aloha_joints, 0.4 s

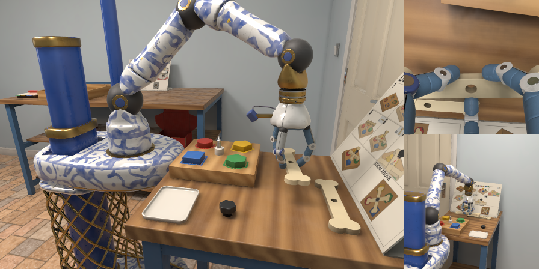R joints -14 37 -37 89 24 62 -95, 561 -94 67, 1 0 -100, 39 92 0, 35, tips 0 -24 146, 20 10 146, -26 15 147. Torso joints 510. Base. Camera 524 -727 336, -26 91 -31, 96 27 -2
[-0.252, 0.652, -0.640, 1.546, 0.421, 1.079, -1.655, 0.24, 0.000, -0.024, 0.146, 0.020, 0.010, 0.146, -0.026, 0.015, 0.147, 0.510, 0.000, 0.000, 0.000]

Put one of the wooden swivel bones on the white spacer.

[-0.404, 0.321, -0.658, 1.879, 0.226, 1.015, -1.812, 0.14, 0.000, -0.020, 0.144, 0.015, 0.009, 0.144, -0.017, 0.009, 0.144, 0.510, 0.000, 0.000, 0.000]
